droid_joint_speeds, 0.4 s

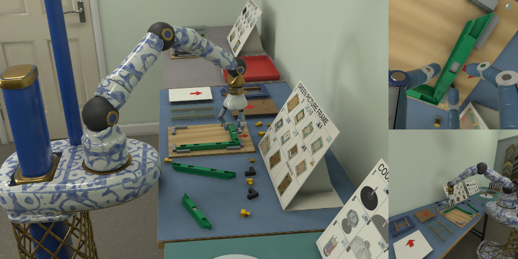R joints -50 53 -27 78 29 56 19, 521 316 55, -3 3 -100, 100 -6 -3, 43, tips 0 -29 147, 25 15 146, -25 15 146. Torso joints 589. Base. Camera 287 -1356 901, 4 89 -45, 100 -6 -4

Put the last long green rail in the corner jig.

[-0.24, -0.38, -0.35, 0.80, 0.24, -0.26, 0.70, 0.69, 0.000, 0.000, 0.000, 0.000, 0.000, 0.000, 0.000, 0.000, 0.000, -0.003, 0.000, 0.000, 0.000]
